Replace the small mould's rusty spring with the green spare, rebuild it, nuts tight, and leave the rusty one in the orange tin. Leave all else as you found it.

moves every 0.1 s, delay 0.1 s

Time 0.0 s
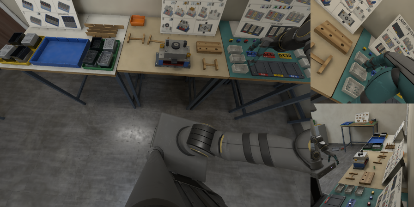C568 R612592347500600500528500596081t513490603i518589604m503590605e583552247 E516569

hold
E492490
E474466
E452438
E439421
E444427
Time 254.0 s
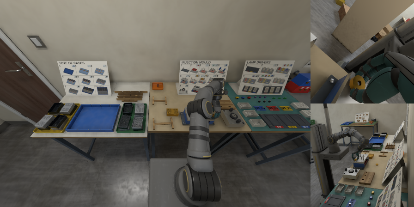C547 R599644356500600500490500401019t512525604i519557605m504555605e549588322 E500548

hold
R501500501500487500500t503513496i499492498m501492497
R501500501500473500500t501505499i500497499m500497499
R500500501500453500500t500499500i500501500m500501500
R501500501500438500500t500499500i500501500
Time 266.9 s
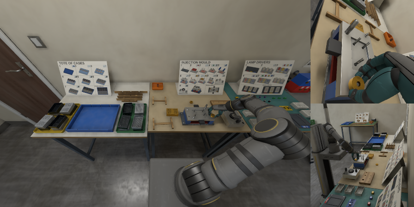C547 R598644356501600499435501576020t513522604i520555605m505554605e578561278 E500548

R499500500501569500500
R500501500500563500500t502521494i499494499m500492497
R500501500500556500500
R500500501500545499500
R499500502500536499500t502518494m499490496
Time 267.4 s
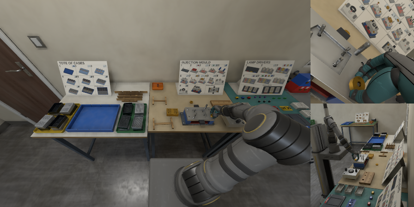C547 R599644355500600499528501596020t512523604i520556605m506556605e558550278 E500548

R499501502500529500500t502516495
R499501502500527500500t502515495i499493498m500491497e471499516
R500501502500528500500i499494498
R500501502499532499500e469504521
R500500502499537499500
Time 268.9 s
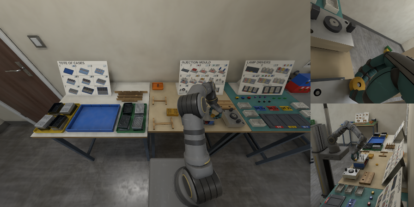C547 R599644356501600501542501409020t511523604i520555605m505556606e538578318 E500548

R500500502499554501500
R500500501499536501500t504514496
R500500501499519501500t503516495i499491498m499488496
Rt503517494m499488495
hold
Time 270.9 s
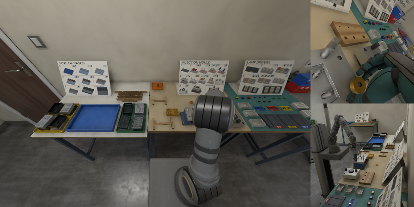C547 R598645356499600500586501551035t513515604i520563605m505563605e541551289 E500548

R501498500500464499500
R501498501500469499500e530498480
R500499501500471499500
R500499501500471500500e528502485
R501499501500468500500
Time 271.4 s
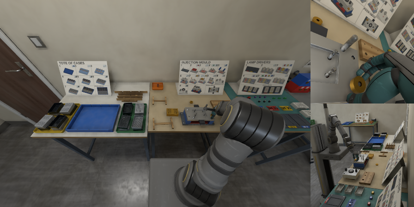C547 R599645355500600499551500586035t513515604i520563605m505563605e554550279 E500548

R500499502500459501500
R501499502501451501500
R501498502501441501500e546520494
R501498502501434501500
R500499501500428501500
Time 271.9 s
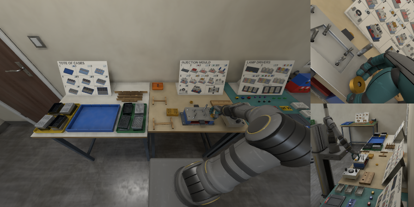C547 R599644356501600499485501599035t513515604i520563605m505563605e572556276 E500548

R501500500500426501500
R501501499500425501500
R501502499499425500500
R501502499498426500500
R501502500498426499500
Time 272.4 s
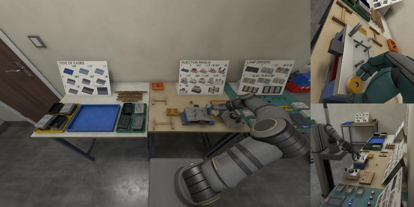C547 R599644356500600502405500530035t513515604i520563605m505563605e586575289 E500548

R501502500498434500500
R500501500498446499500
R500501499498464499500t500505500i500496500m500495500
R500500499498481499500
Ri500496500
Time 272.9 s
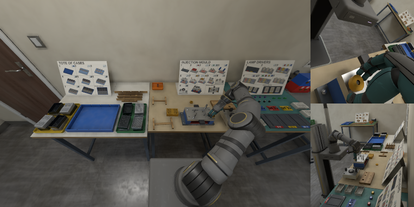C547 R599644356500600501413500450032t513517604i520561605m505561605e584587303 E500548

R500500500t500504500i500496500m500495500
Ri500495500
Rt500503500i500501500m500501500
Rt500501501i500499500m500499500
Rt500503499i499497499m500497499
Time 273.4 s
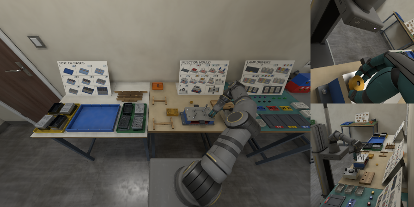C547 R599644356500600500415500447022t513523604i520558605m505557605e584588304 E500548

R500500500t501509498i499493499m500493498
Rt501507498i499494499m500495498
R500500500500507500500t501508498i499494499m500495498
R500500500500519500500t501509497i499494498m500494498
R501500500500538500500t501512497i499493498
R500500500500555500500t501513496i499492498m500493498
R500499500500567500500t502515495i499491498m499492497
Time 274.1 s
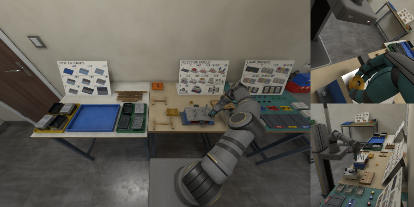C547 R599644356500600500404500473020t513524604i520557605m506556605e586583297 E500548

R499499500501573500500t502516495
R499499500501574500500t502518494i499489497m499491497
R499499500501575500500
R499500500500574500500
R498500501500574500500
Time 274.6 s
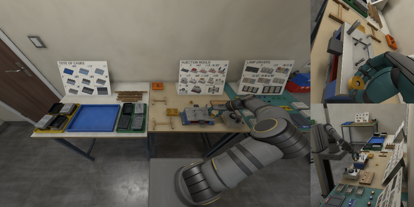C547 R599644356501600500432501573019t512523604i521555605m505554604e579562278 E500548

R498500501500570500500
R499500501500565500500t504518494i498493498m500494498
R499501501500558500500t505517495
R499501501501547499500
R498500501501537499500
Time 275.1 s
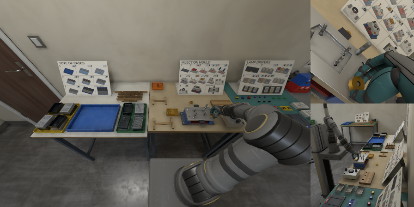C547 R599645355500600499525501597019t512523604i520555605m504554605e559551278 E500548

R498500502500530499500
R498501502500528500500e470499517
R499501502500527500500
R499501502499531500500e469503521
R499501503499536499500t505518495i498491498
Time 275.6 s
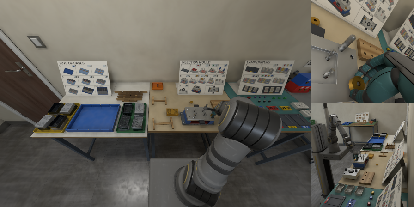C547 R599644355499600501567500575019t512524604i520556605m504554605e546550285 E500548

R499500503499541498500
R500500503499546498500e464516531
R500500504499556498500
R501500504499566498500t504516495m501494498
R500500504499572498500t504515495i499492497m501495498
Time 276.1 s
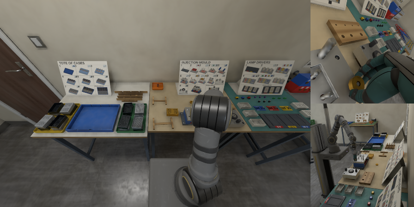C547 R599644355499600501599501514019t512523604i520555605m504554605e532557299 E500548

R500500504499573499500t504514496i499494498m501496499
R500500503499573500500t505514496m500497499
R500500503499573500500m500496499
R501500503499574500500t506516495m500495498
R501500503499569500500
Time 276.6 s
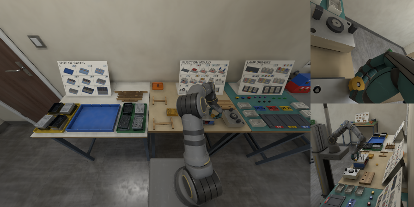C547 R599644355501600501556501417020t511523604i520555605m505555605e537577318 E500548

R501500502499557501500t506517495i499492498m500493497
R501500502499541501500t506517494i499490497m500491496
R501500501499522501500t506518494i499489497
hold
Ri498488497
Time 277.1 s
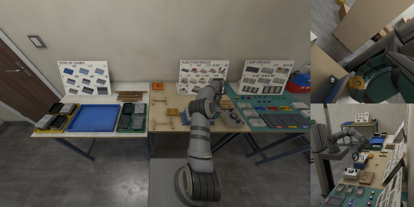C547 R599644356501600500490500400019t512525604i520557605m505555605e550587322 E500548

R502500501500500500500
hold
hold
R501499501499488500500t503511497i499493498m500494498
R501499501499476500500t501502500i500499500m500499500
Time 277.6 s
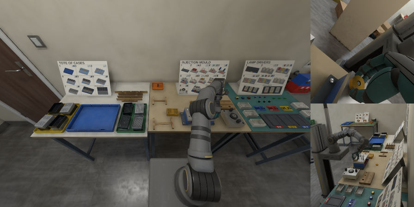C547 R599644356500600500491500400019t512524604i520557606m505555605e550587322 E500548

R501499501500458500500t500499500i500501500m500501500
R501499501500446500500t500498500i500501500m500502500
R501499501499437500500t500498500i500502500m500502500
R500499501499434499500t501498500i500502500m500502500
R499500501499433499500t501494500i500505500m500504500
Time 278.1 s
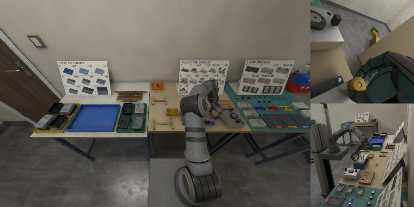C547 R599644356500600501563501422025t512521604i520559606m505559605e534574315 E500548

R498500500499433499500t501493500m501504500
R498499500498433499500i500502500
R499499500499433499500t500497501
R499500500499434500500t500500501
R499501500500436500500
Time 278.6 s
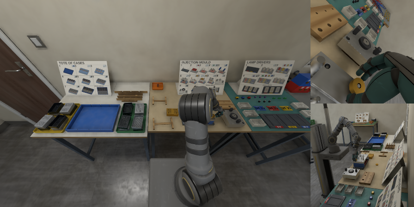C547 R599645356500600500599500511035t513515605i520563606m506563605e532557298 E500548

R499500500500446500500t500501500
R499499501500457500500
R500499501500465500500
R501499501500469500500
R501499500500470500500
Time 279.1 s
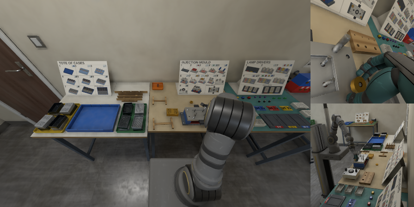C547 R598645356500600499571501570034t513516605i520563606m506563605e545550285 E500548

R501499500500472500500e530498481
R500499500500472500500
R500499502501472500500e527502486
R500499502501472501500
R500499502501471501500
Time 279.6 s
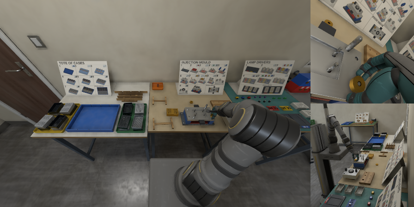C547 R599645355501600499536501593034t513516605i520563606m506563605e557550278 E500548

R501498502501470501500t500503500i500496500m500497500
R501499501501477500500t500506500i500493500m500495500
Rm500495500
R500500500500496500500t500505500i500495500m500495500
Rt500503499i500498499m500499499
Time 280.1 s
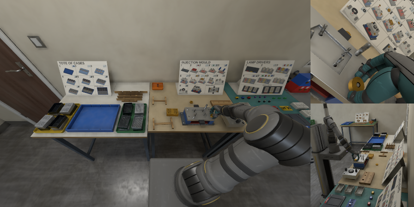C547 R599645356501600500508500600025t513520605i520556606m506558605e565552276 E500548

Rt501511497i499495498m500496498
R500500501t501519494i498491497m499493497
Rt501515496i499493498m499495498
R500500501500501500500t501517495i499492498m499495498
R500500501500510500500t501519494i499491498m500494498
R500500501499521500500t502522492i498490497m500493497
R500500501499528500500t502524491i498489496m500491497
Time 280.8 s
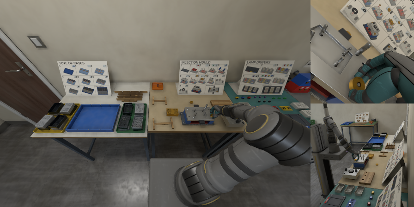C547 R598645356500600500515500599020t513522604i520554605m505555604e562552276 E500548

R500500501500529500500t502521492i498490496m500492497
R501500501500528500500t502520494i499491497
R501500501500528499500m500493497
R500500501500528499500t502517495i499492498m500494498e470499516
R500500501500529500500t503519494m500493498
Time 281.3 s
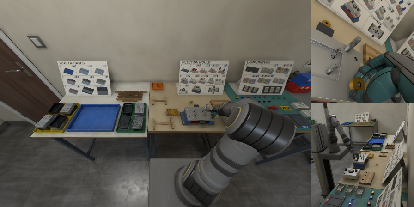C547 R599645356500600499554501584019t512523604i520554605m505555604e550550282 E500548

R501500501500530500500t504520493i498491497m499492497
R501500501500531499500t505521493i498488497m499489497e470506521
R501500501500533499500i498489497
R501500501500543499500
R501500501500554499500t504520494m500491497
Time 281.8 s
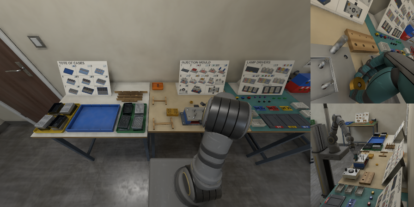C547 R599645356500600500586500551019t512523604i520553605m505555605e538552291 E500548

R501499501500563499500t503517495i499491497m500493497
R500499501500565499500t503515496i499493498m500494498
R500500501500566500500t503513497i499495498m500495498
R500500501499566500500t505510498i499496499m500496498
R500501500499566501500t505509498i499497499
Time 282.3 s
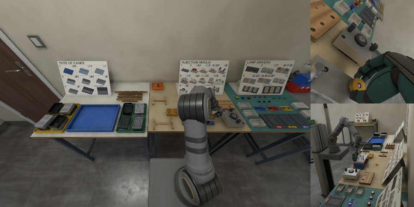C547 R599644356501600501592499461020t510522604i520552605m505557605e530567309 E500548

R499501500500565501500t506506499i499499500
R499501499500565501500t506508498i499498499m499492497
R498501499500563501500t502509498i499496499m499490497
R498501500500554501500t501510497i499494498
R497501500500542501500t501515496i498492498m499487495
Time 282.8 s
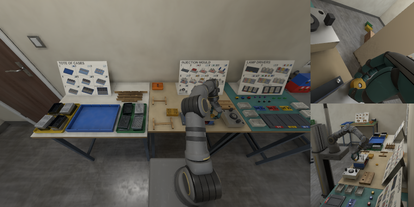C547 R600644356502600500519500402018t515525604i520552605m506558605e545584321 E500548

R496501500500525502500t500514496m499485494
Rt500510497i499496499m499488496
Rt501503499i500499499m500496499
Rt501500500i500501500m500501500
Rt501499500i500502500m500502500
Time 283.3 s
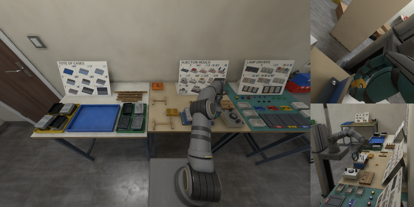C547 R600644356501600500489500401017t514526604i521551605m505559606e550588322 E500548

Rt501498500i499503500m500502500
Rt500497500i499503500m500502500
Rt500494500i499508500m500505500
R497500501t499492500i498510500
Rt498493501i498510500m500502500
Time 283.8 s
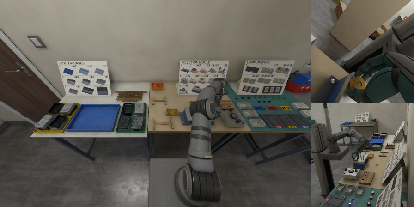C547 R599645356500600500489500401027t515521604i521558605m505564606e551588322 E500548

Ri499507500
Rt499497500i500501500
Rm500499499
hold
hold
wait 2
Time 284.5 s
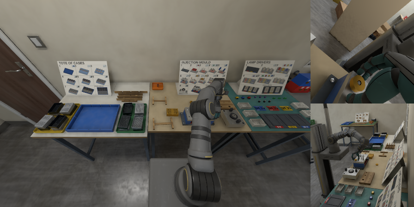C547 R599645356500600500490500401037t513515604i520565605m505564605e551588322 E500548

hold
R501500499
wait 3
R500493500
R500484501500499500500
R499468503500494499500
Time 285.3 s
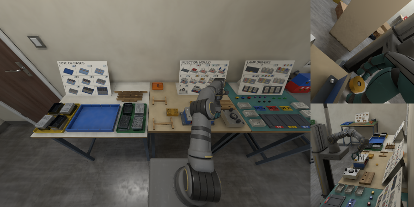C547 R599643356500600500490500401037t513515604i520565605m505564605e551587322 E500548

R498457507500487499500
R494458515500471500500
R491467522500457500500
R489480527500447500500
R489488529500444500500
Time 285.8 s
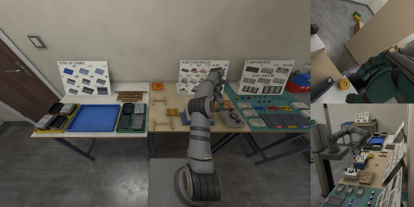C547 R597628363500600500535500406037t513515604i520565605m505564605e544580319 E500548

R489495529499443500500
R489498529500442499500
R489500529500442499500
R489500529500442500500
R489500529500443500500
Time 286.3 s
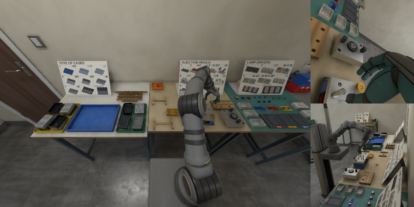C547 R592626375500600500594500467037t513515604i520565605m505564605e532569312 E500548

R489500529500443500500
R489500529501443500500
R489501529501443500500
R490501529501443501500
R490501530501443501500
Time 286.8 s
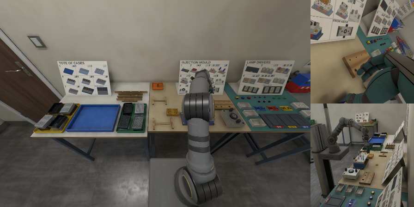C547 R587626388501600499586500550037t513515604i520565605m505564605e535560303 E500548

R490503530501442501500
R490506530501443501500
R491516528501444501500
R492527527501448501500
R495539519502463501500
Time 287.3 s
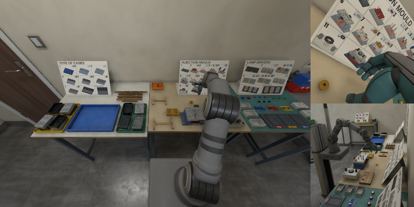C547 R582632401502600498519501598037t513515604i520565605m505564605e554563304 E500548

R498548511502479502500
R499553504
R500552501501497501500
R500542500
R501530500
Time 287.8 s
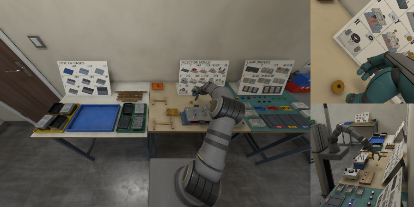C547 R581653403501600500500500600037t513515604i520565605m505564605e563573309 E500548

R500516500
hold
hold
hold
R498503502
R495507503
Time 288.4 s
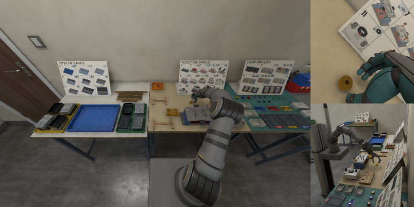C547 R581657404501600500500500600037t513515604i520565605m505564605e564575310 E500548

R493513504499501501500
R494516503
R496516502
R498513501
R499508500
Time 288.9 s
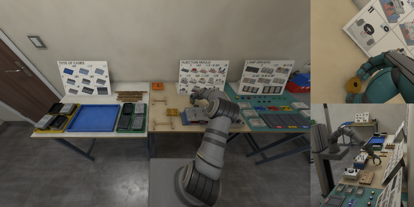C547 R579663405500600499501501600037t513515604i520565605m505564605e564578313 E500548

hold
hold
Rt500502500i500498500m500498500
Rt500508500i500492500m500492500
Rt500511500i500489500m500489500
Rt499511500i500489500m500489500
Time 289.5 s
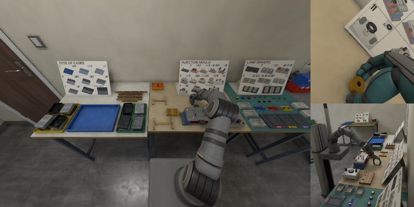C547 R579664405500600500501500600030t513518604i520561605m505560605e564579313 E500548

Rt500505500i500494500m500495500
Rt500503499i499500499m500500499
Rt501509497i499498499m500498498
Rt502513496i499496498m500496497
hold
